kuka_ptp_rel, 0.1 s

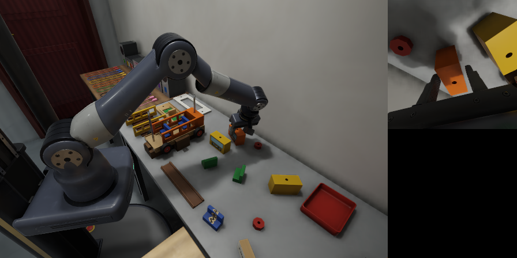R joints -12 63 55 23 62 86, 633 202 52, -3 35 -94, -100 -9 0, 53. Torso joints 457. Base. Camera 337 -426 594, 12 78 -62, 99 -16 -2

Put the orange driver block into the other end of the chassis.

PTP_REL {A1 -0.10, A2 0.01, A3 -0.05, A4 -0.30, A5 -0.04, A6 0.22}
GRIP(30.4)
